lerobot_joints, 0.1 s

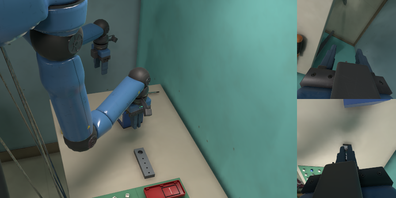R joints -20 4 98 0 -102 -68, 435 -85 119, 0 -1 -100, 100 -3 0, 8. L joints 17 23 64 0 -87 163, 551 360 76, 0 1 -100, 0 100 1, 55. Torso joints 808. Base. Camera -215 -873 1076, 52 58 -63, 79 -61 9
{"right_j1.pos": -20.4, "right_j2.pos": 3.6, "right_j3.pos": 98.4, "right_j4.pos": -0.3, "right_j5.pos": -102.0, "right_j6.pos": -67.7, "right_grip.pos": 9, "left_j1.pos": 16.9, "left_j2.pos": 23.2, "left_j3.pos": 63.8, "left_j4.pos": -0.4, "left_j5.pos": -86.7, "left_j6.pos": 163.1, "left_grip.pos": 58, "t1.pos": 808.0, "forward.pos": 0.0, "left.pos": 0.0, "turn_left.pos": 0.0}

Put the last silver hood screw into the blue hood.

{"right_j1.pos": -27.1, "right_j2.pos": 9.6, "right_j3.pos": 93.4, "right_j4.pos": -0.2, "right_j5.pos": -103.2, "right_j6.pos": -74.0, "right_grip.pos": 0, "left_j1.pos": 17.0, "left_j2.pos": 23.2, "left_j3.pos": 63.8, "left_j4.pos": -0.3, "left_j5.pos": -86.8, "left_j6.pos": 163.1, "left_grip.pos": 58, "t1.pos": 808.0, "forward.pos": 0.0, "left.pos": 0.0, "turn_left.pos": 0.0}
